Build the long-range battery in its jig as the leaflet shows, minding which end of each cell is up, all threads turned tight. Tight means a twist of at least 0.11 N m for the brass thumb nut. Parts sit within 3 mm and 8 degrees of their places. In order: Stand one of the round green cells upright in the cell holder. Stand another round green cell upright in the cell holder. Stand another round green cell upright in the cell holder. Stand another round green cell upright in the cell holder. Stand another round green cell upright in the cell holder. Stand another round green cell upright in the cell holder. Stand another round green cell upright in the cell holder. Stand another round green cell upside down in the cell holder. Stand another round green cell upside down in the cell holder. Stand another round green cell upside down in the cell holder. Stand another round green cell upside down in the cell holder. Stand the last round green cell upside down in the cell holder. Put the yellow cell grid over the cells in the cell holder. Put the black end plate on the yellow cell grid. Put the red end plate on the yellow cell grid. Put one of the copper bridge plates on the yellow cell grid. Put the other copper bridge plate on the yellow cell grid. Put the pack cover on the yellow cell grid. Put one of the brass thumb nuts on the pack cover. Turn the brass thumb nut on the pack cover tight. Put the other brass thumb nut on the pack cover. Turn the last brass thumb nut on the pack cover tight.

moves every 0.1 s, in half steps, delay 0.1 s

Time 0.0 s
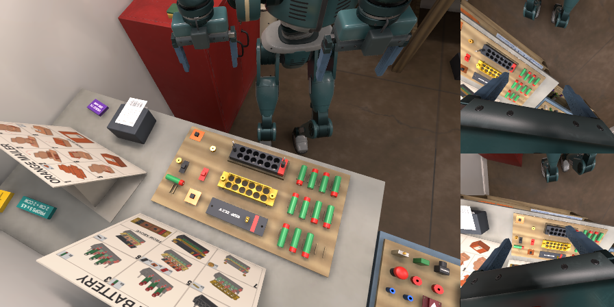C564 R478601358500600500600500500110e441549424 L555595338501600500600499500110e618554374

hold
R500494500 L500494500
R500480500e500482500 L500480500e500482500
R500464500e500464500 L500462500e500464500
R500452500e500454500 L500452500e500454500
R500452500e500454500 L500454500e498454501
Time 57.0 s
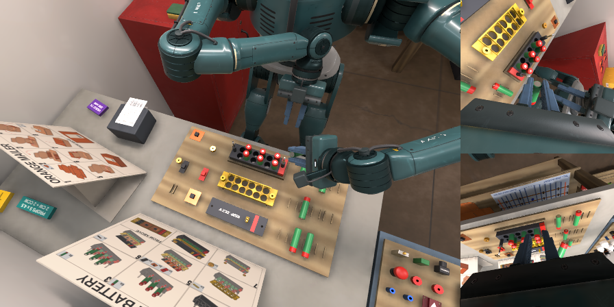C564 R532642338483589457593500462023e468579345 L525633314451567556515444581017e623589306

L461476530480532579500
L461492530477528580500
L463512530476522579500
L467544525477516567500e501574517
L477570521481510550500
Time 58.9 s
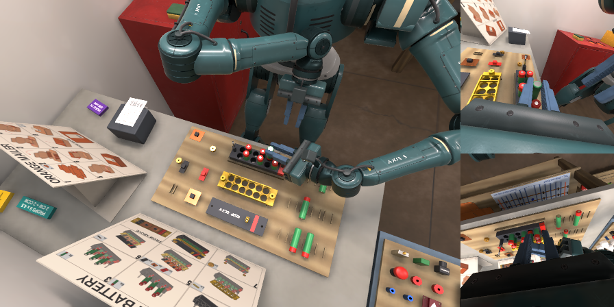C564 R532642338483589457593500462023e468580345 L514647323425529560563501578017e624615313

L500516500
L500516500
L500514500
L500510500
hold
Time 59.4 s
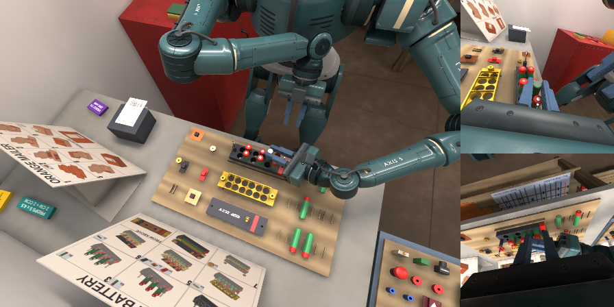C564 R532642338483589457593500462023e468580345 L514651323425529560563501578017e624617314

hold
hold
L500502500
L500504500500500500510
L500504500500500500506
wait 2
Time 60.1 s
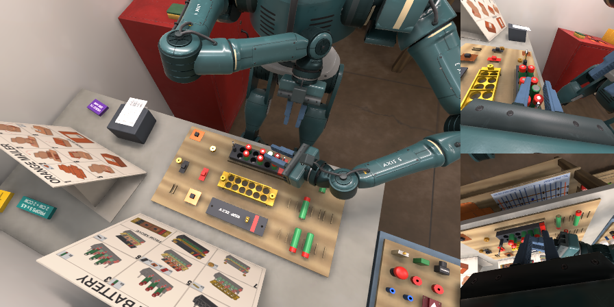C564 R532642338483589457593500462023e468580345 L514651323425529560563501578023e624617314

L500498500
L502482499501498497500
L505466496505498491500
L514458483511496471500
L527458473519492450509
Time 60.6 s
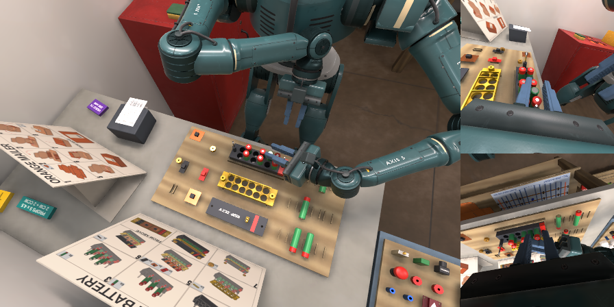C564 R532642338483589457593500462023e468580345 L514647322426531560562495579023e625612312

L537468464522484436500
L542482462523480429500e497424479
L543494459521474425500e489430481
L541500460520470426500e486438484
L542506462516466427500e483444486
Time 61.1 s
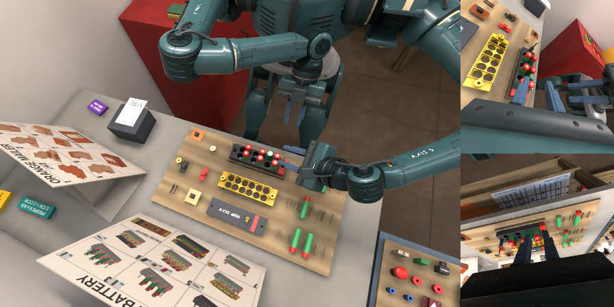C564 R532642338483589457593500462023e468579345 L525641313445561557529450582032e624594307

L544510461511462427500
L544514461507458427500
L542518462504456430500
L543522464499454433500
L543526464494452433500
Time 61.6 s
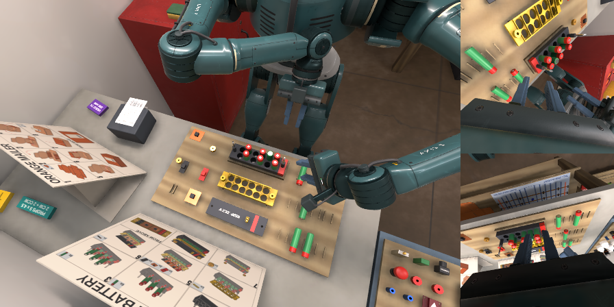C564 R532642338483589457593500462023e468580345 L536645302473584547463446575032e618582304

L544532465489448435500
L545540467484448439500e466468493
L544548472483450446500e466476493
L539552479482456455500
L526550490487472471500
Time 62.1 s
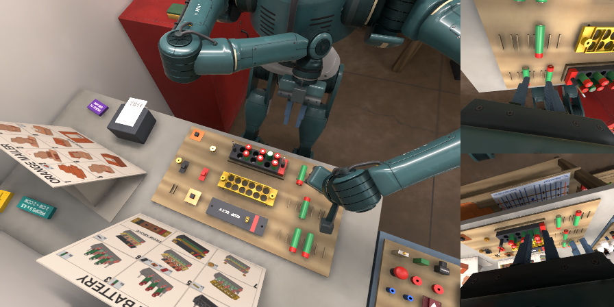C564 R532641338483589457593500462023e468579345 L548655294505595531414488549032e609576302

L515540500491486484500
L508524503495494493500
hold
hold
hold
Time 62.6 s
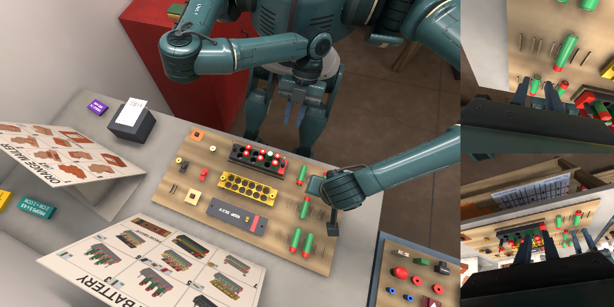C564 R532642338483589457593500462023e468580345 L551662294512596526408500540032e608577301

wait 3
L501508502
L502518505502500499500
L503526507
L503528507
L503524507
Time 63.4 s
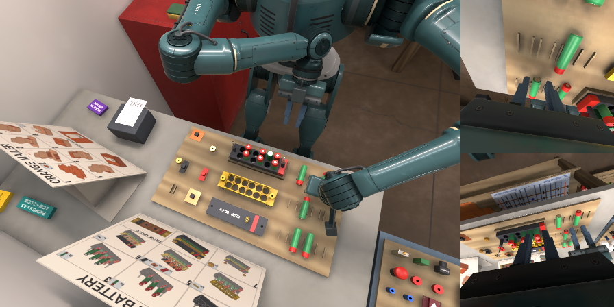C564 R532642338483589457593500462023e468580345 L551667295512595527408500540032e607579301

L502520505
L502512504
L501506502
hold
hold
L500500500501500502468
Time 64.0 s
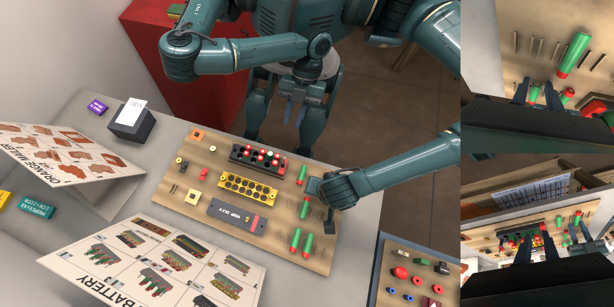C564 R532642338483589457593500462023e468580345 L551669296512595527408500540032e607581301

hold
L500500500500500500500
hold
hold
hold
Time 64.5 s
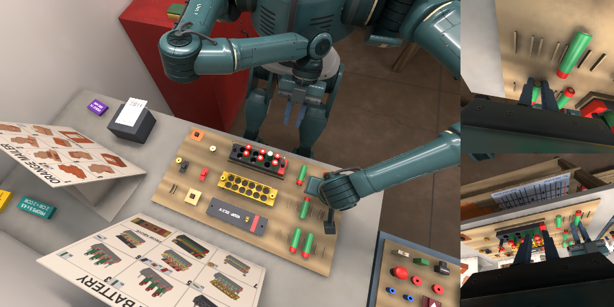C564 R532642338483589457593500462023e468580345 L551670296512595527408500540017e607581301

L498480501501500502500
L496460502502506505500
L485440506511522515500
L473432514520538526500
L461428521526550539500
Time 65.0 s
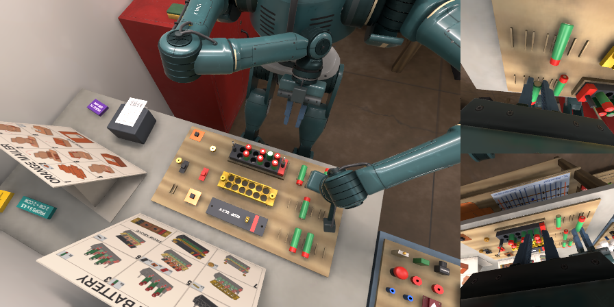C564 R532642338483589457593500462023e468580345 L548658297506594533416487553017e610578302

L457430526529558546500
L457434526528558553500
L454440525523558558500e504514500
L454446525519556562500e502518499
L454448525518554564500e499526498
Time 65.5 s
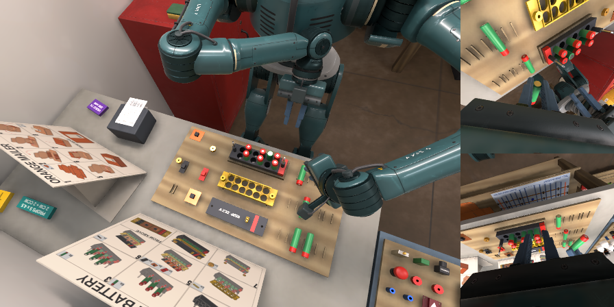C564 R532642338483589457593500462023e468580345 L537641304486582555470443577017e612581302

L457454526514550566500e499534498
L455458527511546569500e497532499
L455464527508544573500
L454468525505540575500
L454478525502536578500
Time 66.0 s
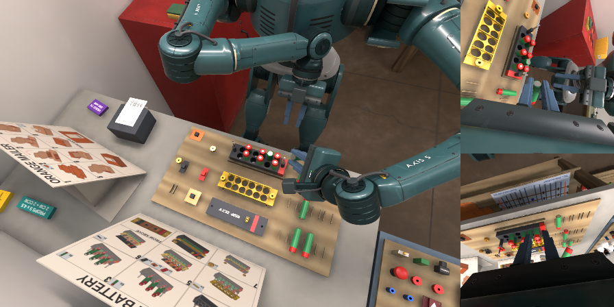C564 R532642338483589457593500462023e468580345 L525631311467561572542441569017e611591302

L454488525500532579500
L457504526496528580500
L457520526494524579500
L463550521494518566500e482568514
L474572516495510548500e480562515
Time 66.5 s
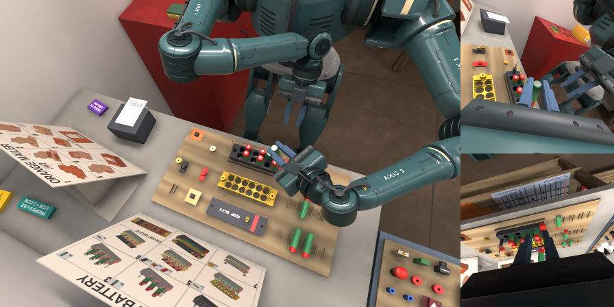C564 R532642338483589457593500462023e468580345 L514634317452534581584489554017e607608304

L487572510497504528500
L495554504497502512500
L498528501
hold
hold
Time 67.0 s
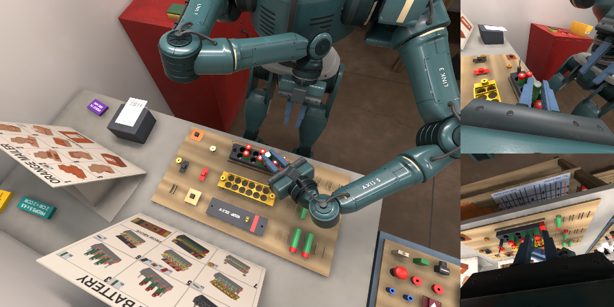C564 R532642338483589457593500462023e468580345 L512646318450529582585501552017e605616307

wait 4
L502502499
L502504499
L502508499
L500510500
L500514500
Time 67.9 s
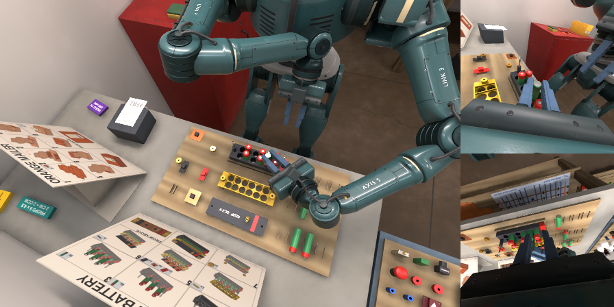C564 R532642338483589457593500462023e468580345 L512647318450529582585501552017e605616307

L500516500
L500516500
L500514500
L500510500
hold
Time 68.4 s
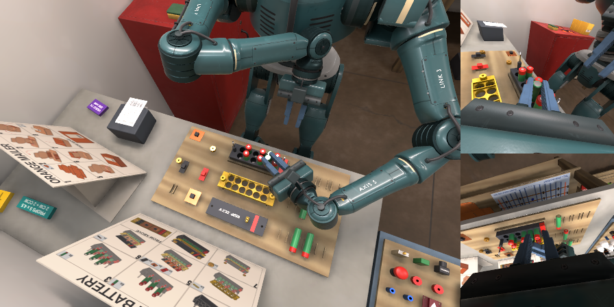C564 R532642338483589457593500462023e468580345 L512650318450529582585501552017e604618307

hold
hold
L500498500500500500510
L500500500502500499506
hold
L500500500
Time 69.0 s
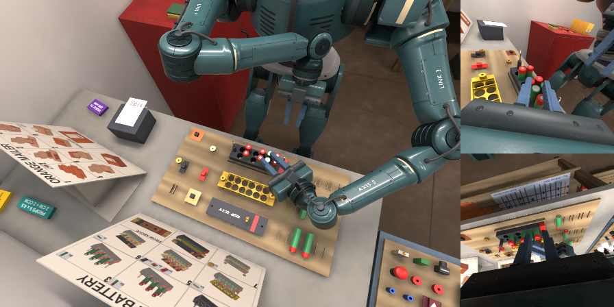C564 R532642338483589457593500462023e468580345 L512651318450529582585500552023e604618307

L503490497496500500500
L507476490487498501500
L515470476469498505500
L529474457448500510500
L539484439428504510500
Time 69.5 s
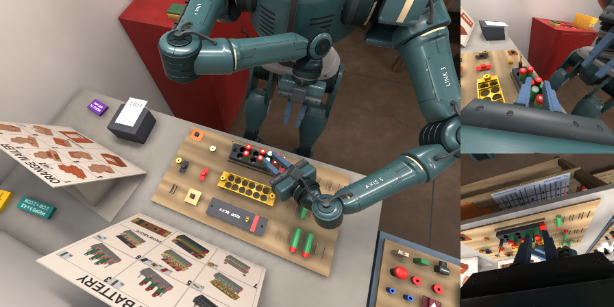C564 R532642338483589457593500462023e468580345 L514646314449540576585510552023e610611306

L544496430418510508500e551438497
L545504428414514503500
L545512428412518499500
L545516428414522492500
L544520426417526486500
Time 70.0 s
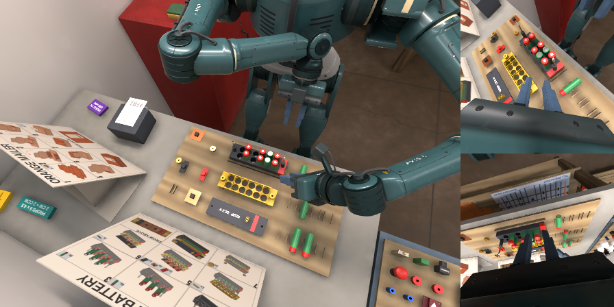C564 R532642338483589457593500462023e468580345 L526647296453581534588543519023e622598307

L542526422419528479500
L542532422421528474500
L540536423427528469500
L536542427434526466500
L525544439449520470500
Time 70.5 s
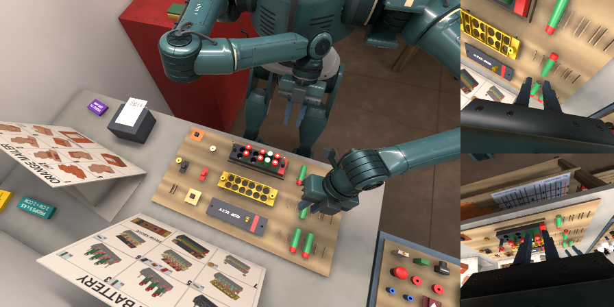C564 R532642338483589457593500462023e468580345 L537655276474594479594519471023e622594306

L514540457469512479500
L506530473484506489500
L502514490494502496500
L502504499
hold
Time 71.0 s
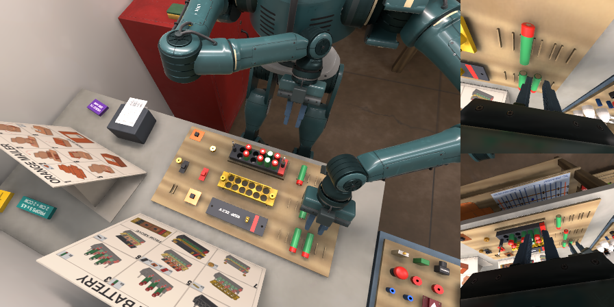C564 R532642338483589457593500462023e468580345 L539662268484591461592499461023e620596305

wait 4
L498510496
L498518490
L497524488
L495526489
L496524491
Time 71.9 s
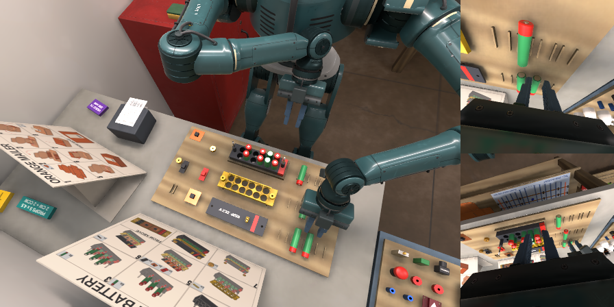C564 R532642338483589457593500462023e468580345 L539666266484591461592500461023e618598305

L497520493
L498512495
hold
hold
L500500500500500500477
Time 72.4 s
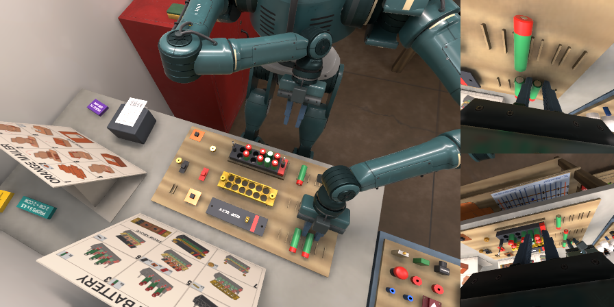C564 R532642338483589457593500462023e468580345 L538669265484591461592500461023e617600305

hold
hold
hold
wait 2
L498480501
L496458506503500503500e505474498
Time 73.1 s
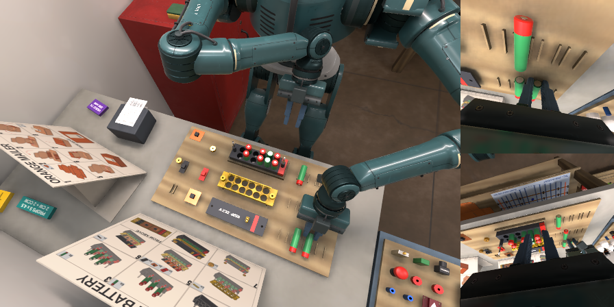C564 R532642338483589457593500462023e468580345 L538669265484591461592500461017e617599305

L486436524517494508500
L474424544532488514500
L463418565549482518500
L455416581561478519500
L450418590566476517500
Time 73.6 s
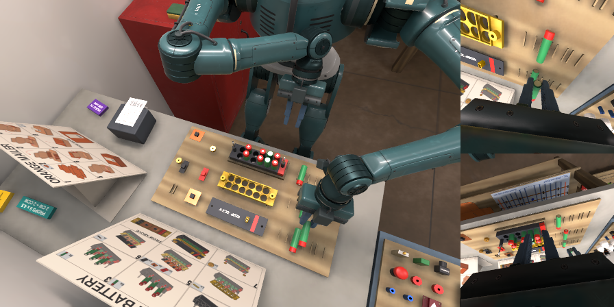C564 R532642338483589457593500462023e468580345 L532651275477596485594519473017e617592304

L445422594572476514500
L445430599577476510500
L442438602580476504500
L441448605582478499500
L440462607583480494500
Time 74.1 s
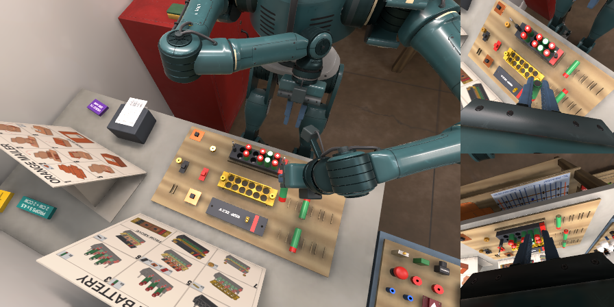C564 R532642338483589457593500462023e468580345 L518632301466585541594531513017e607594301

L442488607585484489500e449546498
L446516600579488487500
L458552578562492488500
L473576553542496490500
L488574527520500496500
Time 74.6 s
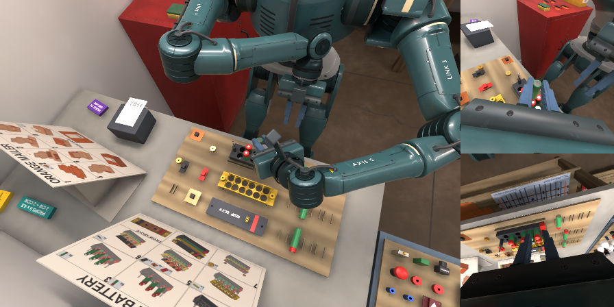C564 R532642338483589457593500462023e468580345 L505636325466546582593504536017e595609303

L496556511505500498500
L499530503
L500510500500500500500
L500500500
hold
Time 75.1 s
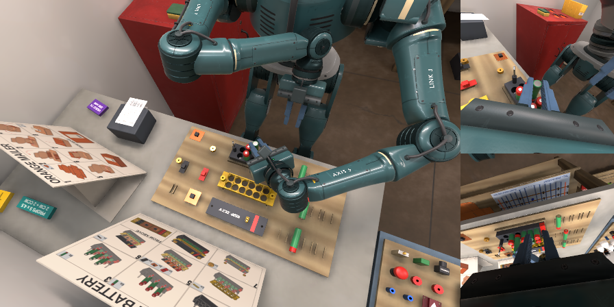C564 R532642338483589457593500462023e468580345 L504646327467542584593500536017e593614304

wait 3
L500502500
L500504500
L500508500
L500512500
L500514500
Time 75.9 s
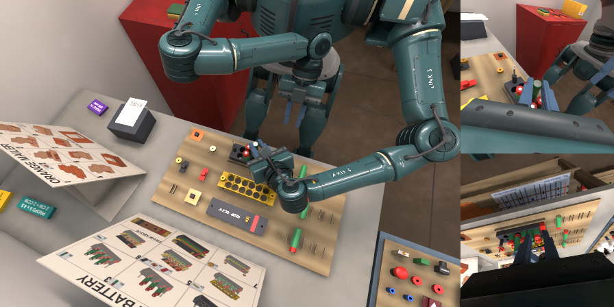C564 R532642338483589457593500462023e468580345 L504647328467542584593500536017e593614305

L500514500
L500516500
L500516500
hold
hold
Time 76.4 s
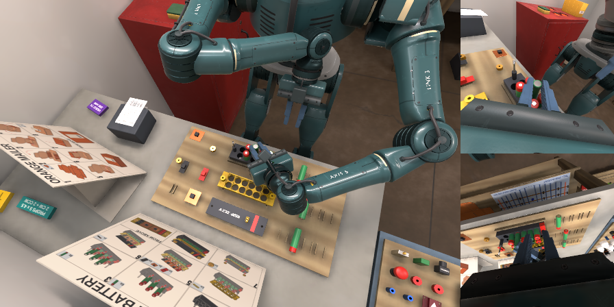C564 R532642338483589457593500462023e468580345 L504651327467542585593500536017e592616305

L500500500
hold
R501500497 L500500500498500501510
R508500488 L500500500498500501506
R518504472500500500509 L502498499
R531530451 L504486494496500500500
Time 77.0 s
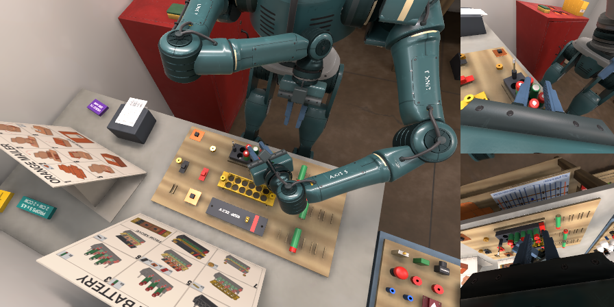C564 R533642337483589457593500462023e469580345 L504651328467542584593501536023e593616305

R541558434 L507474486488500503500
R540578428 L518470466472504506500
R535582432 L530476445454506509509e531442482
R524570450 L539488426438512512500
R512548468 L545498414429516512500
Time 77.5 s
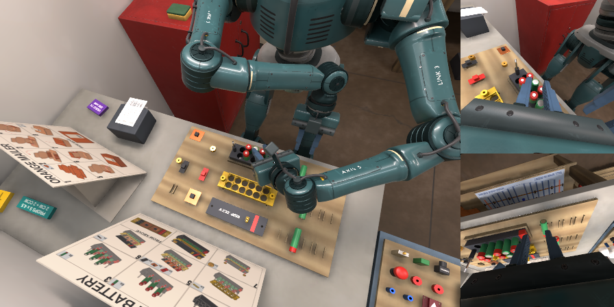C564 R542658320482589458593500462032e479589343 L509645319466561572594515531031e600605302

R504526485 L546506407424522507500
L548512406425524503500
L548520406425526498500
R500500500 L548526406427528493500
L545532404429530488500
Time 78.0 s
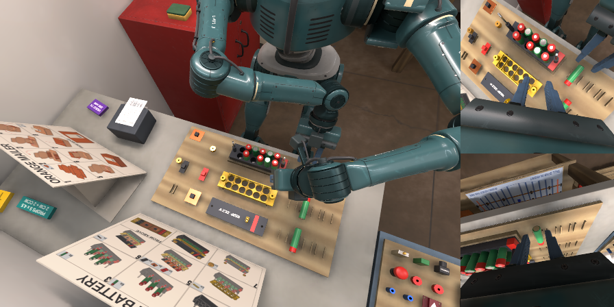C564 R543663317483589457593500462032e480591343 L521648294474593524596528495032e608594302

L544536406431530482500
L537540416440526483500
L528540431453522483500
L518540453470514487500
L509534470483506492500
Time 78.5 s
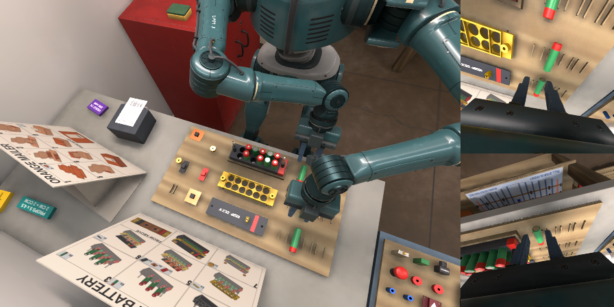C564 R543663317483589457593500462032e480591343 L531658273487597478593503463032e610593302

L502520486492502497500
hold
hold
hold
hold
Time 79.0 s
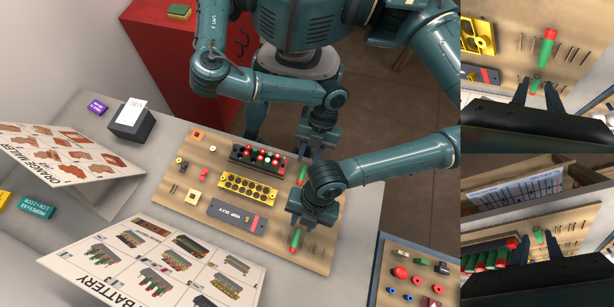C564 R543663317483589457593500462032e480591343 L531662270489596473592499461032e609594302

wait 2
L499510498
L498520496500502500500
L498526495
L497526493
L497524493
L498520495
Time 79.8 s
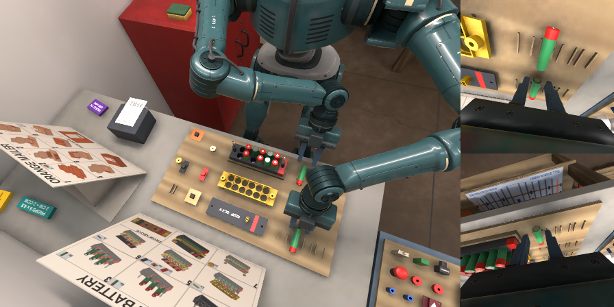C564 R543663317483589457593500462032e480591343 L531667269489596473592499460032e607597302

L498512496
L499506498
hold
hold
L500500500500500500468
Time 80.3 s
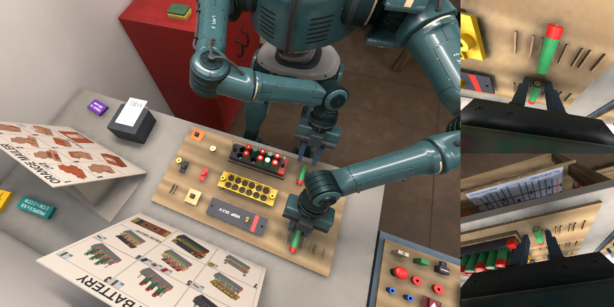C564 R543663317483589457593500462032e480591343 L531669268489596473592499460032e607598302

hold
hold
hold
hold
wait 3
L499482503503500501500
